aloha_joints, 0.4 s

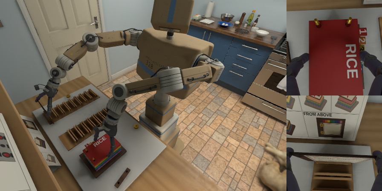R joints 97 25 -129 47 -28 6 -143, 700 -368 109, 67 0 -74, 1 -100 0, 126, tips 0 -85 139, 0 83 141. L joints 104 -7 -127 60 -52 3 -107, 587 83 99, 48 0 -88, 0 -100 1, 98, tips 0 58 146, 0 -56 147. Torso joints 549. Base. Camera 743 479 786, -55 -50 -67, -70 72 4
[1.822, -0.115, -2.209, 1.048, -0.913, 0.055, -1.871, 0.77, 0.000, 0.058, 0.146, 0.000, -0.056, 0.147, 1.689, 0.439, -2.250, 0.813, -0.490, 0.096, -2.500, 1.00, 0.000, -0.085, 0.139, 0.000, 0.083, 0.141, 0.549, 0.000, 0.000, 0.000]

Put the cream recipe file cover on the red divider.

[1.825, -0.117, -2.208, 1.047, -0.916, 0.058, -1.870, 0.82, 0.000, 0.061, 0.146, 0.000, -0.060, 0.147, 1.768, 0.455, -2.247, 0.863, -0.546, 0.108, -2.497, 1.00, 0.000, -0.078, 0.143, 0.000, 0.073, 0.146, 0.549, 0.000, 0.000, 0.000]
